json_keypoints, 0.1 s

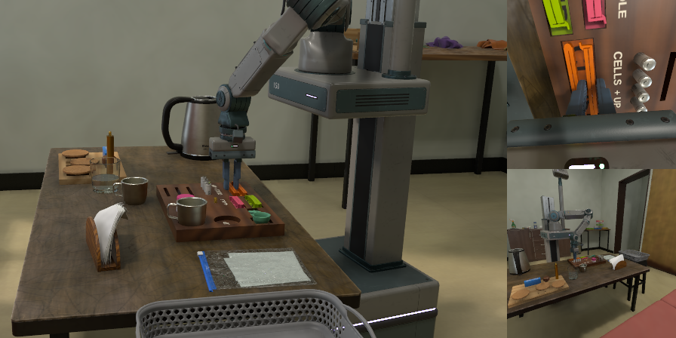R 356 69 43, 0 1 -100, 99 -16 0, 14. Base. Camera 985 1555 512, -41 -88 -26, -91 41 4
{"arm": {"points": [355.9, 67.8, 162.5, 339.5, 71.5, 42.5, 372.8, 66.0, 42.6]}, "base": [0.0, 0.0, 0.000]}

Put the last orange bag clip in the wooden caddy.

{"arm": {"points": [355.9, 67.8, 168.0, 334.1, 72.4, 48.0, 378.3, 65.1, 48.1]}}
